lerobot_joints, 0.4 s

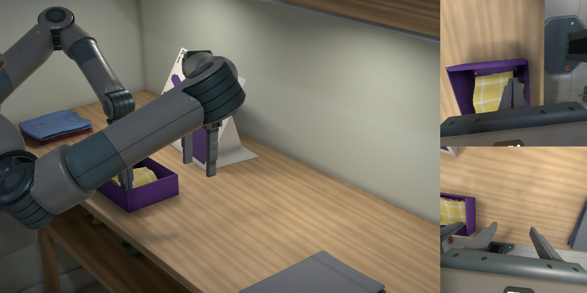R joints 125 33 -115 107 -60 80 64, 543 -162 977, -5 0 -100, 0 -100 0, 90. L joints 116 23 -119 125 -80 62 7, 461 81 832, 0 0 -100, -100 -6 0, 2. Torso joints 568. Base. Camera -372 -1507 1754, 54 74 -41, 80 -60 -3
{"right_j1.pos": 125.3, "right_j2.pos": 33.2, "right_j3.pos": -114.7, "right_j4.pos": 107.1, "right_j5.pos": -60.4, "right_j6.pos": 80.3, "right_j7.pos": 64.2, "right_grip.pos": 70, "left_j1.pos": 115.7, "left_j2.pos": 23.2, "left_j3.pos": -119.2, "left_j4.pos": 125.2, "left_j5.pos": -79.9, "left_j6.pos": 62.3, "left_j7.pos": 6.9, "left_grip.pos": 1, "t1.pos": 568.1, "forward.pos": 0.0, "left.pos": 0.0, "turn_left.pos": 0.0}

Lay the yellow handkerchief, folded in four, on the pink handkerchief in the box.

{"right_j1.pos": 125.3, "right_j2.pos": 33.2, "right_j3.pos": -114.7, "right_j4.pos": 107.1, "right_j5.pos": -60.4, "right_j6.pos": 80.3, "right_j7.pos": 64.2, "right_grip.pos": 70, "left_j1.pos": 115.9, "left_j2.pos": 23.6, "left_j3.pos": -119.1, "left_j4.pos": 125.8, "left_j5.pos": -79.9, "left_j6.pos": 62.4, "left_j7.pos": 6.4, "left_grip.pos": 2, "t1.pos": 568.1, "forward.pos": 0.0, "left.pos": 0.1, "turn_left.pos": 0.0}
